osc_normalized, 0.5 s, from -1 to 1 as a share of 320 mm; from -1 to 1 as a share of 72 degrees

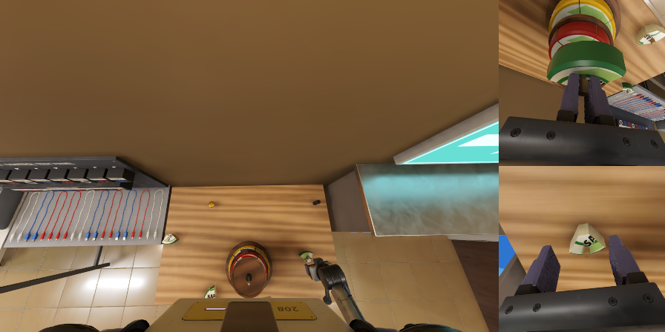R 53 -311 969, 0 0 -100, -20 98 0, 64. L -49 -46 1172, 27 13 -95, -44 90 0, 12. Base. Head 0 69. Camera 216 0 1879, 36 0 -93, 0 -100 0

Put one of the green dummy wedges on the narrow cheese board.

[0.000, 0.000, 0.000, 0.000, 0.000, 0.000, -0.36, 0.148, 0.016, -0.030, 0.003, -0.005, 0.053, 1.00, 0.000, 0.000, 0.000, 0.000, 0.000]
